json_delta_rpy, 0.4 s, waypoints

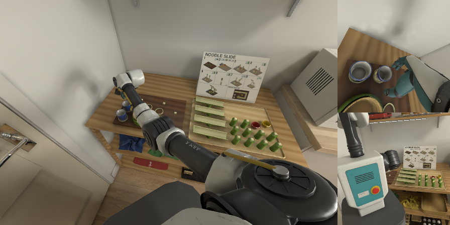R 705 -111 903, 2 -5 -100, 91 41 0, 68, tips 15 5 124, 23 89 126, 6 88 125, -10 41 66, -21 40 59. Base. Head -29 47. Camera 79 -39 1451, 57 -33 -75, -48 -88 2

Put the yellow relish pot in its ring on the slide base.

{"arm": {"position": {"x": -37.8, "y": -99.9, "z": -13.8}, "rotation": {"roll": 2.5, "pitch": 1.5, "yaw": 16.3}, "thumb": {"thumb_x": -0.1, "thumb_y": 0.3, "thumb_z": 0.0}, "index": {"index_x": -0.1, "index_y": 0.8, "index_z": 0.0}, "middle": {"middle_x": -0.1, "middle_y": 0.8, "middle_z": -0.1}, "ring": {"ring_x": 0.0, "ring_y": 0.0, "ring_z": -0.3}, "little": {"little_x": -0.1, "little_y": -1.0, "little_z": 0.8}}, "base": {"forward": 0.0, "left": -0.3, "turn_left": 0.0}}
